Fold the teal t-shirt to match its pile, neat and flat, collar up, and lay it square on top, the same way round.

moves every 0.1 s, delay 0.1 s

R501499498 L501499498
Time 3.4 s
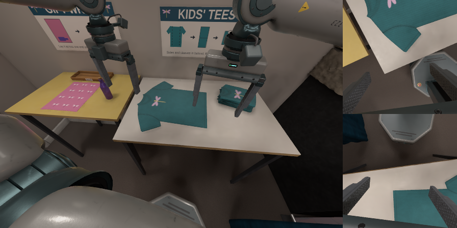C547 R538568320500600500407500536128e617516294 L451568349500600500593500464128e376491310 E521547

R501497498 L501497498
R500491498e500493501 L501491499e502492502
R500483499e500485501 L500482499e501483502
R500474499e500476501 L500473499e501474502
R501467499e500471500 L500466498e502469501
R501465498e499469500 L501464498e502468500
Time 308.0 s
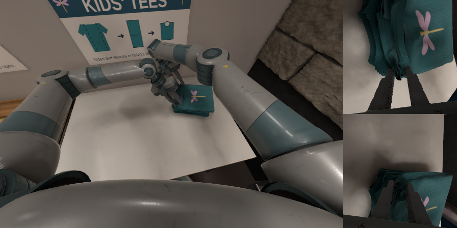C556 R517631396553585493584447489026e536557337 L511631356553585493584447489025e396574332 E503556

R470496502502500511500 L470497503501500511500
R471492502502500513500 L470492503502500513500
R473486502502500515503 L472486503502500515503
R478475501502500516500 L478475501502500517500e509465511
R486463500502500518507 L486464501502500518505e520457516
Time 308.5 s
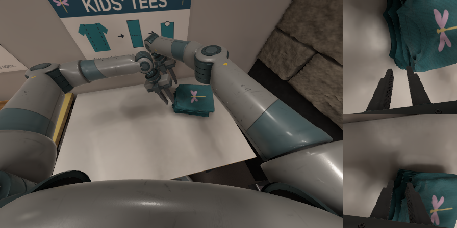C556 R505629398538592495592462488029e534555336 L499629358538592495592461488028e393567333 E503556

R495451499502500519500 L495452500502500519500
R503444497502500520506 L502445499503500520506
R511442497503500520500 L510442497503500520500
R515446496502500519500 L515446496502501519500
R513461496501500513500 L513461497501500513500
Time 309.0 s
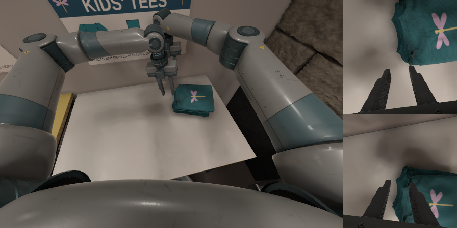C556 R503609398513599499598487487040e554544340 L498609358513599499598487488039e404548340 E503556

R508478497 L508479498
R502492498500500503500
hold
L499499499
hold
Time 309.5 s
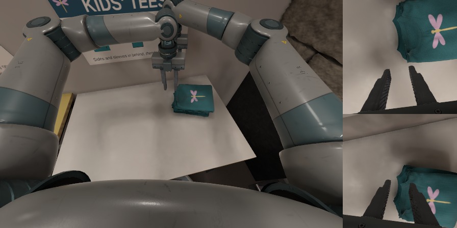C556 R506602398504600500599496487040e566540339 L500602358504600499599496488039e414539342 E503556

R507504496500500500490 L507503498501501501490
R516513493500500501500 L517512499
R523521491500500501492 L525521499500500502483
R528526490500500502500 L530526500500500502500
R527527490500500502494 L530527499500500502495e533514507
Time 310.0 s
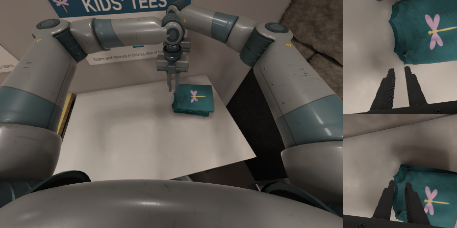C556 R510606396503600500599497487022e571542339 L505606358503600499599497487021e418541344 E503556

R524527490 L526527499e528512505
R520527491500500502500 L522527498501500501500e525514504
R517527493 L518528498501500501500e523517504
R515527495 L516527498501500501500
R513529496500500501500 L514529498
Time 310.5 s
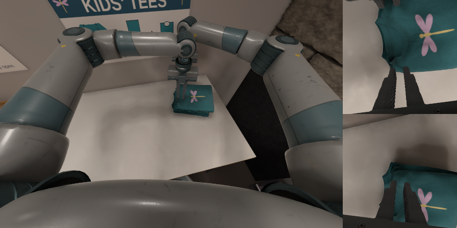C556 R519618393501600500599499487016e583549338 L514618358501600500599499487016e429546346 E503556

R511529497500500501497 L511530498500500500497
R509528497 L509528498
R505523498 L505523499
R500518498 L500518499
R495512499 L495512499
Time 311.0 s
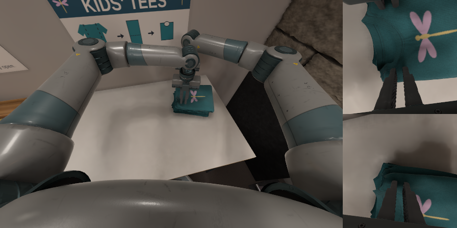C556 R523629392500600500599500487013e587555336 L518629357500600500599500487013e434554346 E503556

R491507500 L491508499
R489504500 L489504500
R488502501 L488502501
R488501500 L488501501
R488500500 L488500501
